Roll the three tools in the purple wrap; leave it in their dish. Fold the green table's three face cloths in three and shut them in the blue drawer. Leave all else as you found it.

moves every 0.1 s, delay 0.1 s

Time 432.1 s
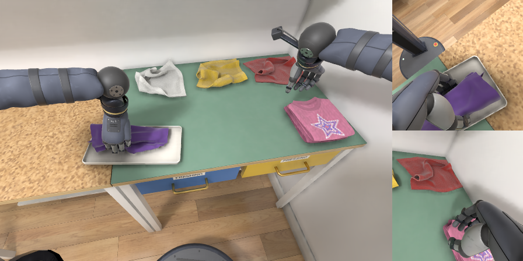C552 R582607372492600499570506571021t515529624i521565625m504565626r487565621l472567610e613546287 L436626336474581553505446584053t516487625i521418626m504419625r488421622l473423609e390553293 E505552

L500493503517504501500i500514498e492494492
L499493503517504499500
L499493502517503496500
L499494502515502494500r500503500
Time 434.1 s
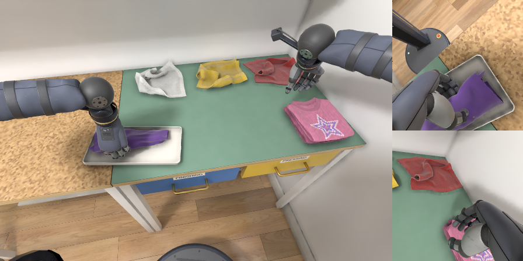C552 R582607372492600499570506571021t515529624i521565625m504565626r487565621l472567610e613546287 L436630332487584552497447585025t517468622i521431624m504425624r488424621l473423609e384554288 E505552

Re500501500 L500506501482499499500e514501515
L500503501489499499500t499513502
L500500501497500500500
hold
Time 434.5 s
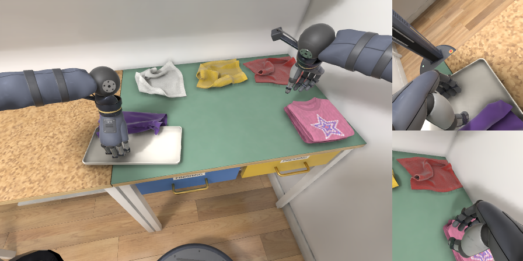C553 R582607372492600499570506571021t515529624i521565625m504565626r487565621l472567610e613546287 L436632332488594533495466594043t515482624i521424625m504424625r488423621l473421609e388554292 E505552

L500500499500500500500
L500500500
hold
L500496500498499499500
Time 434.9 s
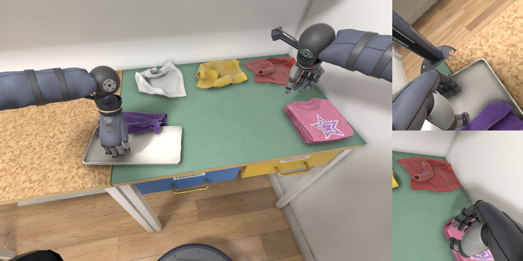C552 R582607372492600499570506571021t515529624i521565625m504565626r487565621l472567610e613546287 L436632332488594533495466594043t515482624i521424625m504424625r488423621l473421609e388554292 E505552

L498485498493498495500
L497478497490497492500
L496480498489495491500
L496485499491492493500
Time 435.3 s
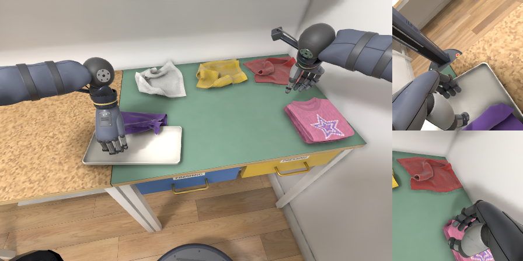C552 R582607372492600499570506571021t515529624i521565625m504565626r487565621l472567610e613546287 L436625331495597522489477597043t515482624i521424625m504424625r488423621l473421609e387553291 E505552

L495489499494488496500
L494491499497484498500
L493492499498483498500
L492493498499483498500
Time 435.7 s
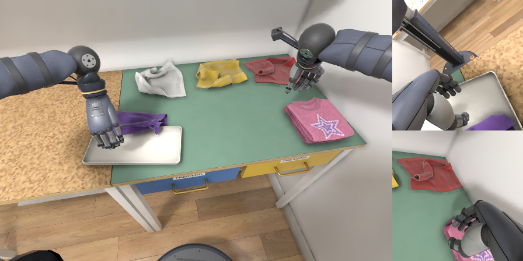C553 R582607372492600499570506571021t515529624i521565625m504565626r487565621l472567610e613546287 L434621330498599514472486595043t515482624i521424625m504424625r488423621l473421609e385553288 E505552

L492493498499482499500e490496487
L491494498498482499500
L490494498498483498500
L489494498498483498500
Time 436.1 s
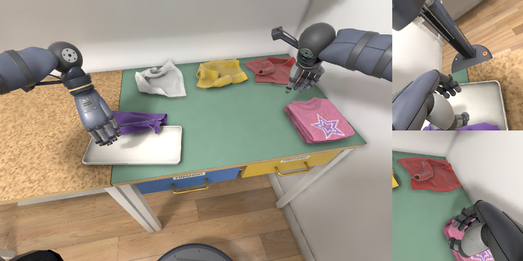C552 R582607372492600499570506571021t515529624i521565625m504565626r487565621l472567610e613546287 L429617329497599511445489583043t515482624i521424625m504424625r488423621l473421609e379552281 E505552

L488495497498483498500
L487495497498483499500
L486495498499483499500
L486496498499482498500
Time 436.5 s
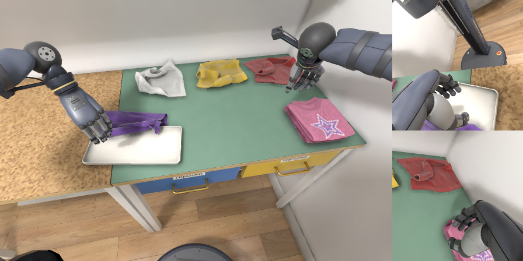C552 R582607372492600499570506571021t515529624i521565625m504565626r487565621l472567610e613546287 L425615328497600507427493568043t515482624i521424625m504424625r488423621l473421609e376553276 E505552

L485497497498482498500
L484497497498483498500
L482497497498483499500
L482498497498483499500
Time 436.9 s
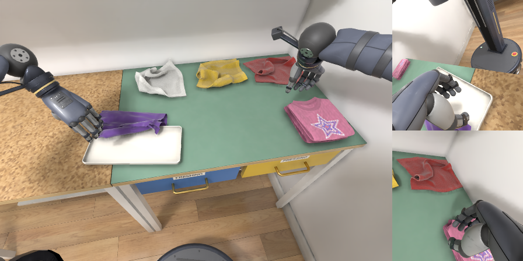C552 R582607372492600499570506571021t515529624i521565625m504565626r487565621l472567610e613546287 L417614327498600504410497544043t515482624i521424625m504424625r488423621l473421609e371554266 E505552

L481498497499483498500
L480499497499483498500
L479499496498483499500
L482500497498485499500
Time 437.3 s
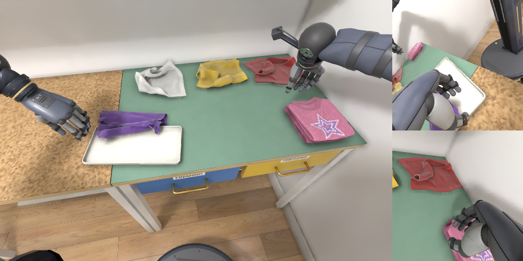C552 R582607372492600499570506571021t515529624i521565625m504565626r487565621l472567610e613546287 L409613325500600501402500519043t515482624i521424625m504424625r488423621l473421609e367554257 E505552

L491500499499492499500
L498500500
hold
hold
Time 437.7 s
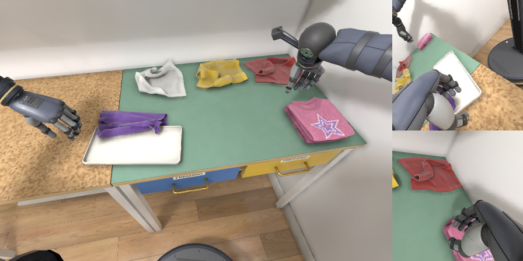C552 R582607372492600499570506571021t515529624i521565625m504565626r487565621l472567610e613546287 L405613325501600500400501508043t515482624i521424625m504424625r488423621l473421609e367555254 E505552

B502500503
B511500516
B523501533
R497502504 L498502502 B532501543
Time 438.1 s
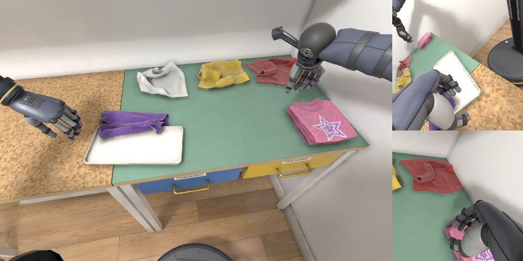C552 R582606373492600500570506571021t515529624i521565625m504565626r487565621l472567610e611546293 L405612325501600500400501509043t515482624i521424625m504424625r488423621l473421609e366555255 E505552

B534501542
B529500536
B519500524
hold
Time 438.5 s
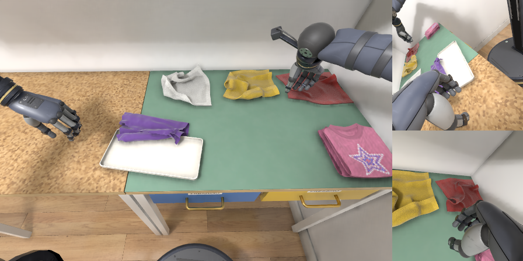C553 R582607372492600499570506571021t515529624i521565625m504565626r487565621l472567610e613545287 L405613324501600499400501509043t515482624i521424625m504424625r488423621l473421609e367555253 E505552

R502497495 L501497497
R502498497
hold
hold
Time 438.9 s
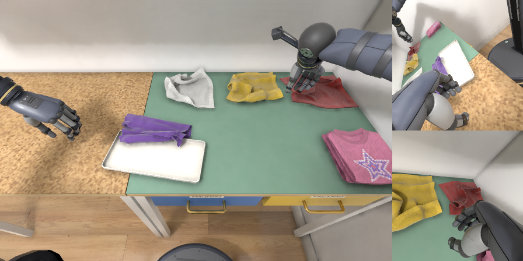C552 R582607372492600500570506571021t515529624i521565625m504565626r487565621l472567610e613546288 L405613325501600500400501509043t515482624i521424625m504424625r488423621l473421609e366555255 E505552

L500501501
hold
hold
hold
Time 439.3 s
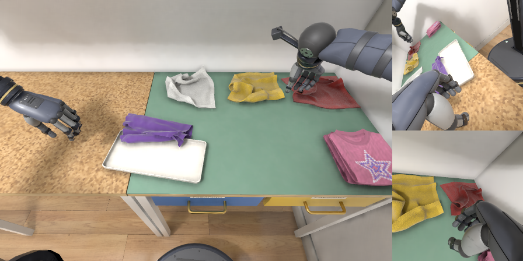C552 R582607372492600499570506571021t515529624i521565625m504565626r487565621l472567610e613546287 L405613324501600500400501509043t515482624i521424625m504424625r488423621l473421609e367555254 E505552

hold
L510500506500493500500t500507500i500493500m500493500r500494500l500493500
L520500512500485500500t500515500i500485500m500486500r500486500l500487499
L523500514500483500500i500487500
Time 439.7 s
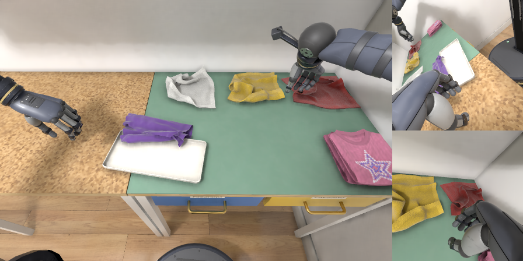C552 R582607372492600499570506571021t515529624i521565625m504565626r487565621l472567610e613546287 L408613326501600500400501501051t515486624i521420625m504420625r488419621l473416609e367555255 E505552

L523501514500483500500
L523501514501483500500
L522501513501483500500l500499500
L522502513500482500500
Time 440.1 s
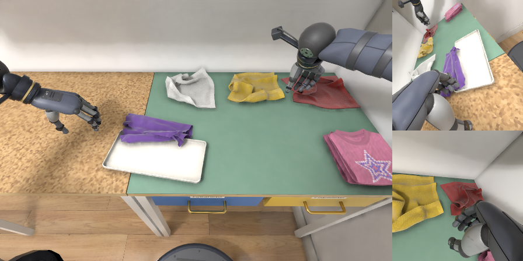C553 R582607372492600499570506571021t515529624i521565625m504565626r487565621l472567610e613546287 L418613333501600500403501475072t515497624i521410625m504410625r488409621l473408608e368555257 E505552

L522502513500482500500
L522502513500483500500
L521502513501483500500
L521503512501483500500
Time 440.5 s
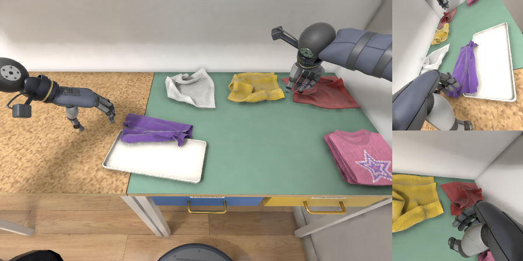C552 R582607372492600499570506571021t515529624i521565625m504565626r487565621l472567610e613546287 L427614338501600500411501454072t515497624i521410625m504410625r488409621l473407608e368555260 E505552

L521503512500483500500
Re500501500 L521503512500482500500e506495515
L521503512500482500500
L521503512500483500500
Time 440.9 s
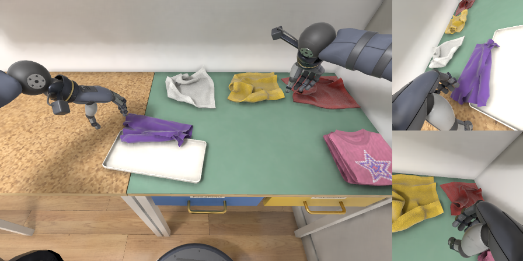C552 R582607372492600499570506571021t515529624i521565625m504565626r487565621l472567610e613546287 L436616343500600500426500432072t515497624i521410625m504410625r488409621l473407608e370554265 E505552

L521505512500483500500
L520506512501482500500
L520507512501482500500
L520507512500482499500
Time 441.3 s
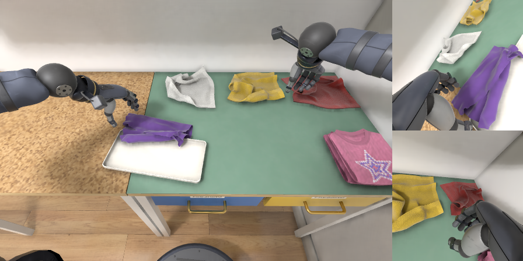C552 R582607372492600499570506571021t515529624i521565625m504565626r487565621l472567610e613546287 L446618349500600501449501414072t515497624i521410625m504410625r488409621l473407608e376553276 E505552

L519507512500482499500
L519508512500483500500
L518508511500484500500
L511505507501490500500
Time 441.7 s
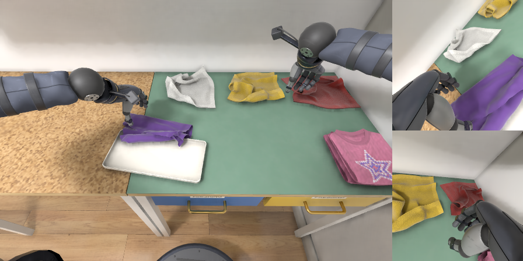C552 R582607372492600499570506571021t515529624i521565625m504565626r487565621l472567610e613546287 L454621355500600500473500404072t515497624i521410625m504410625r488409621l473407608e383555287 E505552

L504501502501496500500
hold
hold
hold
